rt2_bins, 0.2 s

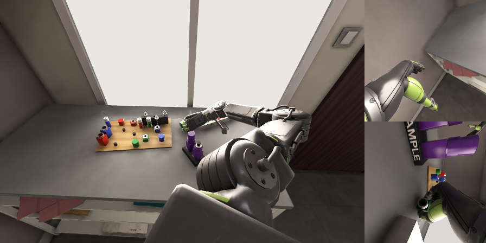R 310 -614 22, 63 -30 -71, 43 90 0, 18, tips 15 24 125, 16 69 126, 6 44 67, -10 41 60, -21 40 55. L 580 111 231, 0 0 -100, -100 0 0, 96, tips 15 12 123, 21 -106 124, 4 -106 125, -13 -107 122, -28 -104 102. Base. Head -63 41. Camera 60 -78 585, 35 -67 -66, -89 -46 0

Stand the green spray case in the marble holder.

0 128 128 136 128 128 128 247 128 128 128 128 128 128 128 128 128 128 128 127 127 129 127 128 128 128 128 128 128 0 128 128 128 128 128 128 128 128 128 128 128 128 128 128 128 128 128 128 128 128
